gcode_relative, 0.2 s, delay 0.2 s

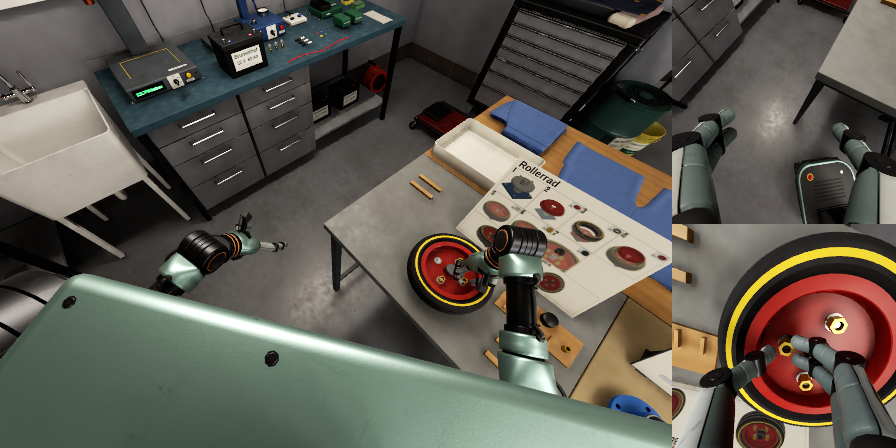R 432 -302 98, 0 0 -100, 25 97 0, 16, tips 0 -17 145, 12 16 146, -12 16 147. L 402 300 151, 60 -11 -79, -18 -98 0, 107, tips 0 63 145, 12 -61 147, -12 -62 147. Base. Camera 118 16 797, 50 12 -86, 23 -97 0

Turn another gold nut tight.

T1 G91 G1 X0.5 Y0.1 Z-3.4 A0.0 B0.1 C23.9 S15.8
T2 G91 G1 X0.0 Y0.0 Z0.0 A0.0 B0.0 C0.0 S106.9
